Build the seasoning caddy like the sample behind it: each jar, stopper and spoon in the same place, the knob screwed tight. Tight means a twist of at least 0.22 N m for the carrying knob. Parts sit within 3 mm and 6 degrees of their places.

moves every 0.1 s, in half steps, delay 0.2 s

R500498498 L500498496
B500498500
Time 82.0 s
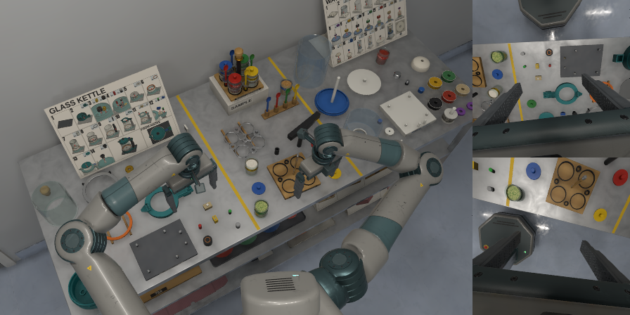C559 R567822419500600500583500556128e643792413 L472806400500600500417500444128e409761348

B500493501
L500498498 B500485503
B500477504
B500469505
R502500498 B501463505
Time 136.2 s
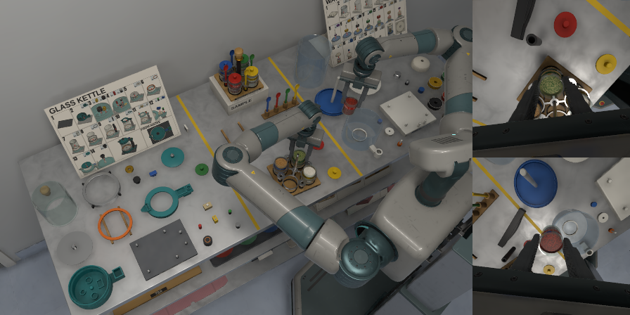C559 R611830507500600500594500466050e693774525 L564859467501600500594500465049e501778411

hold
hold
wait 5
L500498498500500500514
L500498498500500500513
hold
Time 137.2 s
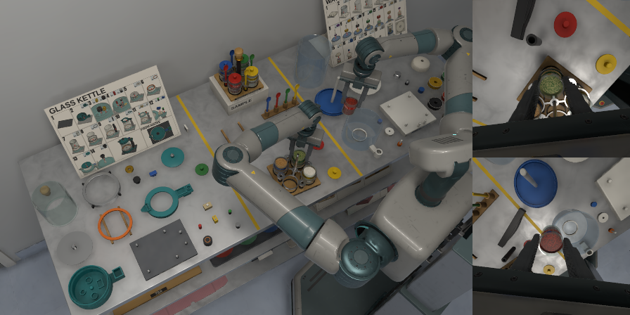C559 R611830507500600500594500466050e693774525 L564859467500600500594500465057e501778411

hold
hold
R499482496
R499460496
R496428491 L499488496
R494400482 L499472496
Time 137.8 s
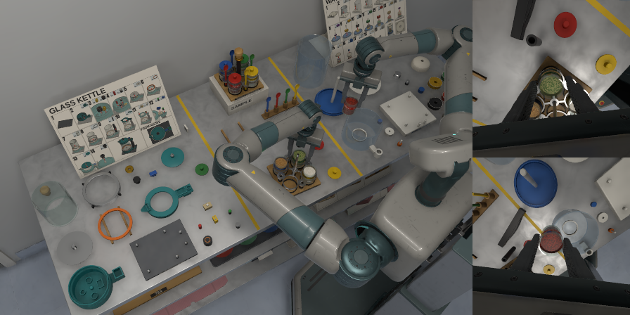C559 R611827507500600500594500466050e693774525 L564859467500600500594499465062e501778411

R485384468 L495440497
R474378451e445432498 L488410497
R458396429e425430498 L467396499502504500500
R442420411e406436498 L436404500500512500468
R428452400e388448496 L404432499500518500500
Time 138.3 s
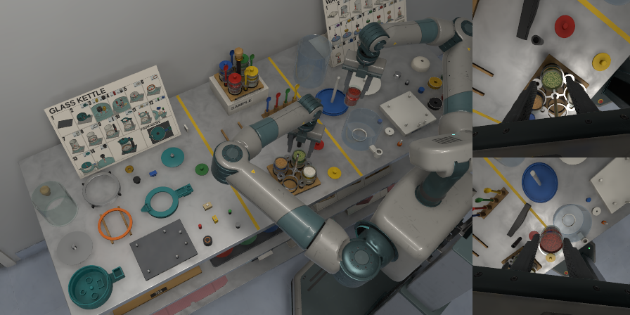C559 R607807501499600500594501466050e685762525 L562847467500600500594500465062e500770409

R414478395e377458493 L380468498500520500500
R409500394e371470490 L369498492500520500500
R409512394e368474483 L364516487500522500500
R411514392e368478477 L363524482500522500500
R414512389e366478469 L363526478500522502500
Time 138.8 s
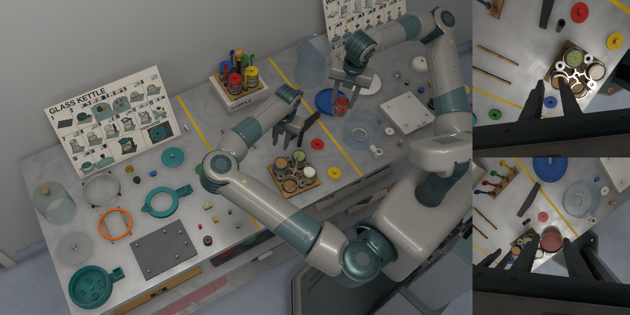C559 R589803478500600500594500466050e661753524 L536841467501600500587499451030e491768396

R417506385e367476461 L363528478500522502500
R419502382e369476453 L365530479502522502500
R423510383e374484450 L365534481502520500500
R426526388e377496446 L367538483502520500500
R431554403e389514453 L368542485500520502500
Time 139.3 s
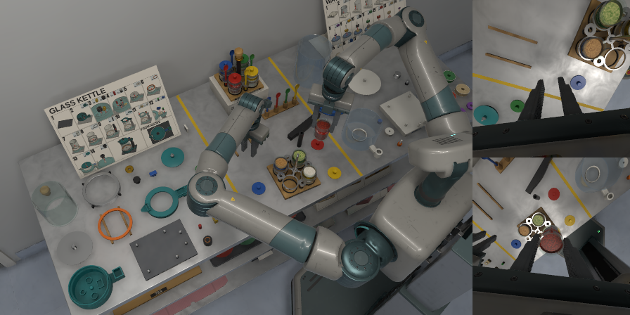C559 R571805455500600500594500466050e634747515 L508847463501600500579499438030e484774383

R439582423498500500500 L370546488500522502500
R446606445 L373548491500522502500
R456620466 L380554494502522502500
R463626480 L394552497502518502500
R469628491 L413546497502514502500
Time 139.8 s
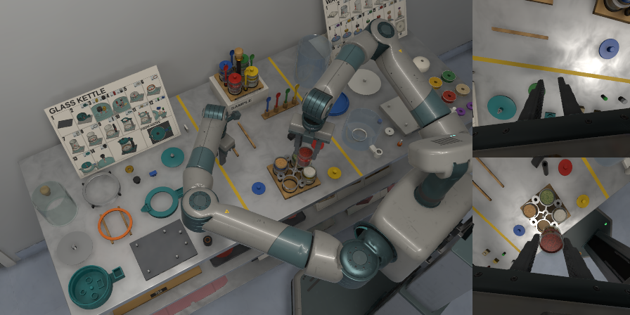C559 R559824442501600500594499465050e613754508 L482858461501600500568499427030e481780377

R474620496 L441532499500510502500
R479606502 L469518499
R487576503
R495544503
hold
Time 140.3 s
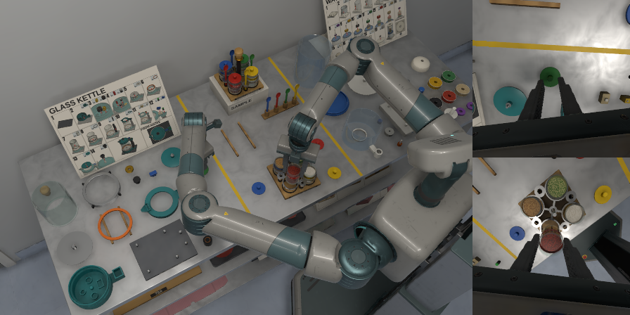C559 R554846441501600500594499466050e607770507 L471863461501600499564499423030e481785377

R502502500
hold
hold
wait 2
R504498501 L504496501
R506498501 L506496501
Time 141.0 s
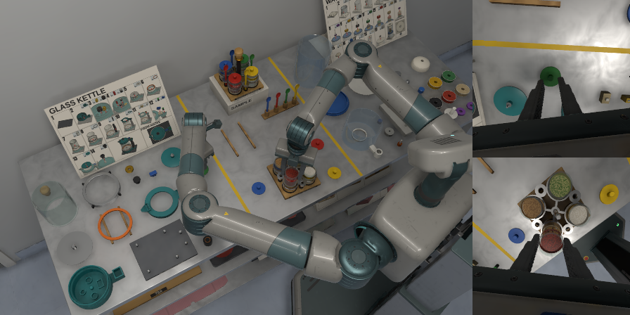C559 R554847441500600500594500466050e607772507 L471863461500600500564499423030e481785377

hold
R506498501 L504496501
L504496501
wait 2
R504498501
R503502503
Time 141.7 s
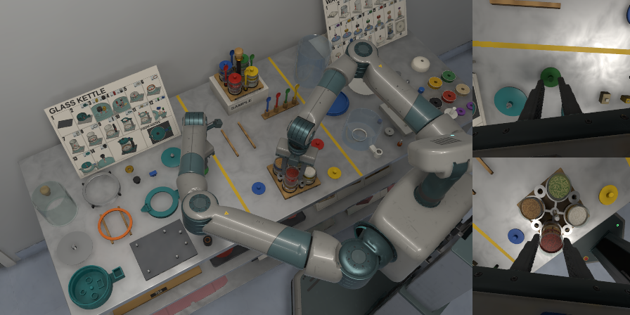C559 R554847442500600500594500466050e607772507 L472863461500600500564499423030e481785377

R505506505e507500506
R505508505
R503510503
R502510500
R502512498
R502512498
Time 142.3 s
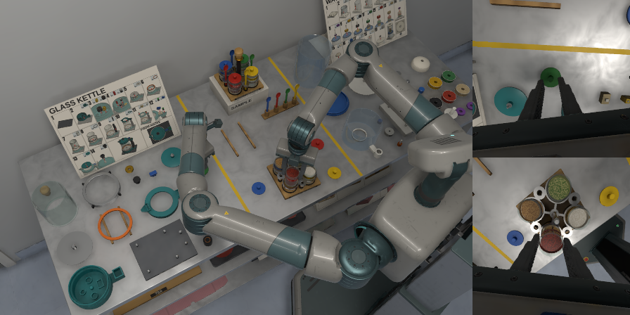C559 R554850442500600500594500466050e608772508 L472863461500600500564499423030e481785377

R504512499
R504512501
R502512500
R502510500
R502510498
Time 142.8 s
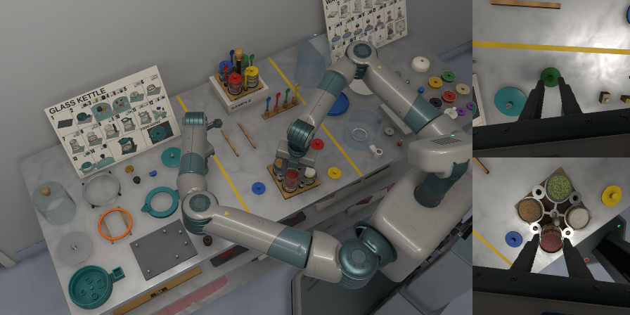C559 R554853442500600500594499466050e607774508 L472863461500600500564499423030e481785377

R502510498
R502512498
R502512500
R502512500
R502510500
